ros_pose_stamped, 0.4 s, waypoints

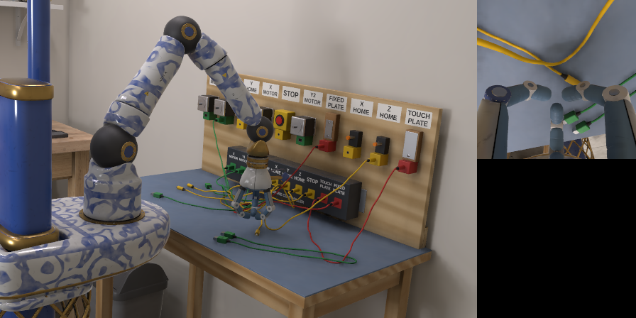R 450 -98 40, -1 0 -100, -75 -67 1, 17, tips 0 -16 133, 14 9 132, -14 9 132. Base. Camera -689 -1252 582, 66 71 -23, 74 -67 7
pose: {position: {x: 0.4501, y: -0.0984, z: 0.0404}, orientation: {x: 0.913, y: -0.409, z: -0.002, w: 0.003}}
gripper: {position: 0.0168}
thumb: {thumb_x: 0.0000, thumb_y: -0.0164, thumb_z: 0.1329}
index: {index_x: 0.0140, index_y: 0.0085, index_z: 0.1323}
middle: {middle_x: -0.0141, middle_y: 0.0085, middle_z: 0.1322}
base: {forward: 0.0000, left: 0.0000, turn_left: 0.000}

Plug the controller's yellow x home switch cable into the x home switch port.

pose: {position: {x: 0.4654, y: -0.1025, z: 0.0095}, orientation: {x: 0.916, y: -0.401, z: 0.000, w: 0.001}}
gripper: {position: 0.0167}
thumb: {thumb_x: 0.0000, thumb_y: -0.0163, thumb_z: 0.1329}
index: {index_x: 0.0139, index_y: 0.0085, index_z: 0.1324}
middle: {middle_x: -0.0148, middle_y: 0.0079, middle_z: 0.1319}
base: {forward: 0.0001, left: 0.0000, turn_left: 0.000}
